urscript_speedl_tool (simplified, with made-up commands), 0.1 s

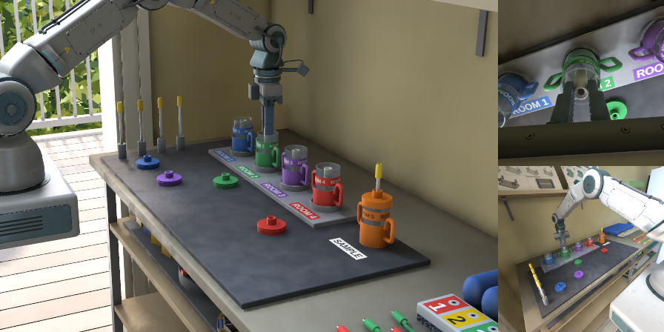R 48 528 1818, 1 100 0, 21 0 -98, 16. Base. Camera 656, 0 33 95, 100 0 0

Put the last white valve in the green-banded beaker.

speedl(in_tool([0.000, -0.001, 0.063, 0.00, 0.00, 0.00]), a=5)
rq_move(233)
set_base([0.000, 0.000, 0.00])
